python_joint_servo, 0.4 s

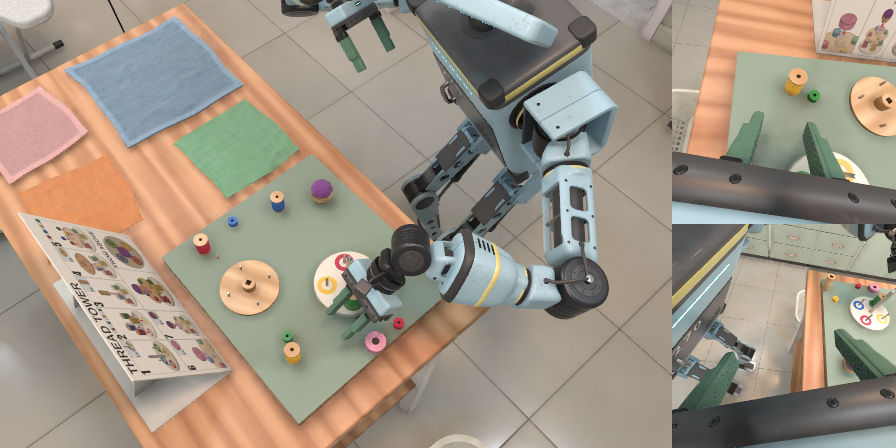R joints 101 32 -33 123 -61 89 -30, 326 -60 274, -21 74 -64, 83 48 28, 110. L joints 100 64 -63 104 -122 73 45, 620 391 114, 67 6 -74, 9 -100 0, 46. Torso joints 416. Base. Camera 816 772 1202, -22 -46 -86, -90 43 0
right.servo_j([1.761, 0.559, -0.572, 2.140, -1.067, 1.546, -0.528])
right.gripper.move(0.110)
left.servo_j([1.754, 1.117, -1.101, 1.823, -2.136, 1.279, 0.779])
left.gripper.move(0.046)
torso.move(0.416)
base.move(0.000, 0.000, 0.000)

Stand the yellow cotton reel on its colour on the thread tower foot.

right.servo_j([1.762, 0.558, -0.571, 2.140, -1.066, 1.546, -0.527])
left.servo_j([1.795, 0.892, -1.124, 1.513, -2.256, 1.297, 0.787])
